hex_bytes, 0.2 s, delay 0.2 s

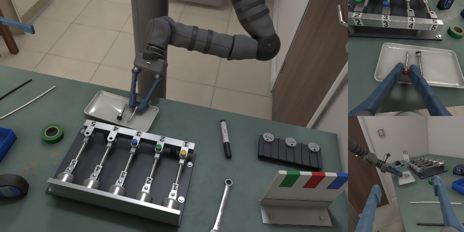R -478 579 774, 87 8 -48, -48 2 -87, 124. L -90 715 635, -29 67 -68, -92 0 39, 14. Camera 738, 3 77 64, 100 -4 0

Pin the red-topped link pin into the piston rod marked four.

80080080080080080000091B80575579475068EFFF
